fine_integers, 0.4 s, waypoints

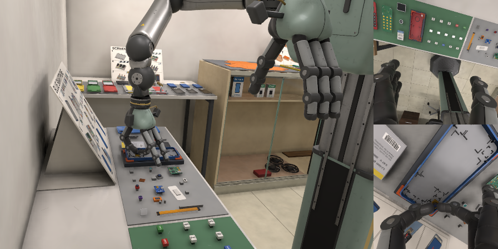R 480 -286 896, 1 2 -100, -60 80 1, 4, tips 0 -12 129, 23 88 140, 0 9 131, -23 88 140. L 408 197 1191, 0 0 -100, 0 -100 0, 126, tips 0 76 145, 23 -74 147, 0 -74 147, -23 -74 147. Base. Camera 769 556 1282, -45 -84 -30, -89 44 9
47962,-28561,89598,-9849,29628,271,365,0,-1213,12941,2303,8795,14048,0,922,13085,-2303,8793,14050,40844,19719,119062,-31394,-8,39,12610,0,7574,14486,2303,-7407,14654,0,-7408,14653,-2303,-7408,14653,0,0,0

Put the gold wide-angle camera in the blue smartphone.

47871,-28661,88959,-9747,29671,276,19,0,-879,12715,2303,8762,14069,0,437,12781,-2303,8761,14070,40848,19744,119052,-31398,-9,25,12610,0,7575,14486,2303,-7408,14653,0,-7408,14653,-2303,-7408,14653,1,3,2
